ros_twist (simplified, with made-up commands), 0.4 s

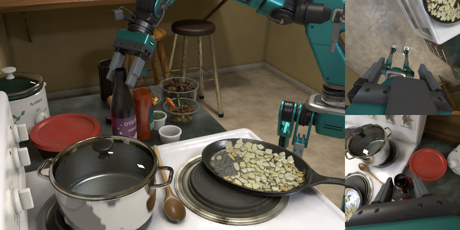R 590 -535 186, 63 -9 -77, -15 -99 0, 52. L 347 -6 262, 0 0 -100, 0 -100 0, 94. Camera 1327 -65 544, -81 -36 -47, -41 91 0

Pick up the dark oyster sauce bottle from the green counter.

right_twist: {linear: {x: 0.010, y: -0.003, z: -0.011}, angular: {x: 0.00, y: 0.01, z: 0.00}}
right_gripper: {position: 0.000}
left_twist: {linear: {x: 0.000, y: 0.000, z: 0.000}, angular: {x: 0.00, y: 0.00, z: 0.00}}
left_gripper: {position: 0.094}
